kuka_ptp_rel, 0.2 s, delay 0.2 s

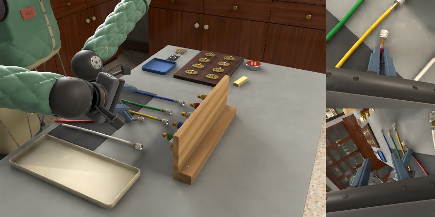R joints -61 106 51 95 163 -56 14, 768 -460 157, 21 87 -44, -28 -38 -88, 44. L joints 97 -12 -105 83 71 -87 118, 710 -352 17, 47 18 -87, 36 -93 0, 6. Torso joints 495. Camera 1092 -1133 579, -27 81 -52, 95 32 -1

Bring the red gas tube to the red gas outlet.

L: PTP_REL {A1 0.38, A2 1.53, A3 1.30, A4 1.79, A5 -0.54, A6 1.25, A7 0.05}
L: GRIP(3.9)
